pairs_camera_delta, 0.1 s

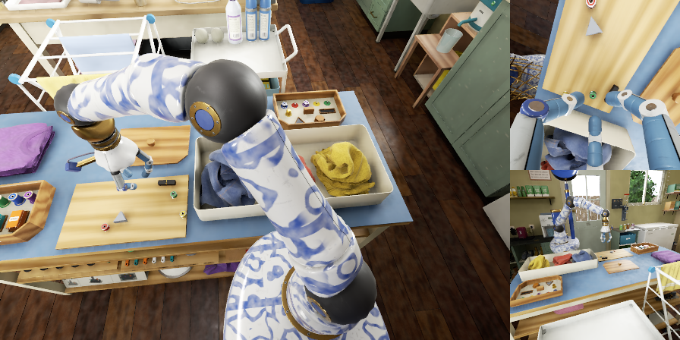R -318 19 666, 0 54 84, 0 -84 54, 31, tips 0 -24 147, 21 12 146, -20 12 147. Base. Camera 737, 0 -54 -84

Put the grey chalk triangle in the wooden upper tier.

position x=-51 y=+37 z=-1 rotation rx=+0.0 ry=-2.6 rz=-3.1 index index_x=+0 index_y=+0 index_z=+0 middle middle_x=+0 middle_y=+0 middle_z=+0 | base forward=+0 left=+0 turn_left=+0.0
